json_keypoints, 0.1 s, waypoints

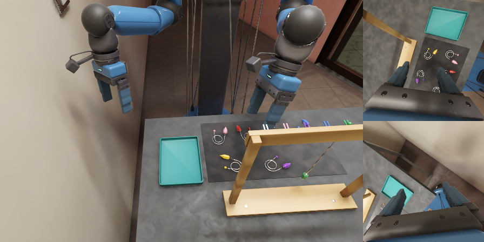R 399 -368 166, 27 0 -96, -67 -72 -19, 94. L 496 26 193, 31 -25 -92, -95 -17 -27, 71. Camera 868 -169 617, -65 -1 -76, 1 100 -3
{"right": {"points": [366.9, -368.5, 281.9, 436.7, -327.1, 176.8, 360.7, -409.3, 155.6]}, "left": {"points": [458.6, 55.6, 302.9, 452.6, 17.9, 180.4, 538.8, 33.8, 205.1]}}

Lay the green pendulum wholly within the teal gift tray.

{"right": {"points": [366.7, -368.5, 282.2, 436.6, -327.0, 177.1, 360.5, -409.2, 155.9]}, "left": {"points": [463.8, 70.4, 315.0, 483.6, 36.9, 199.4, 523.5, 51.1, 210.4]}}
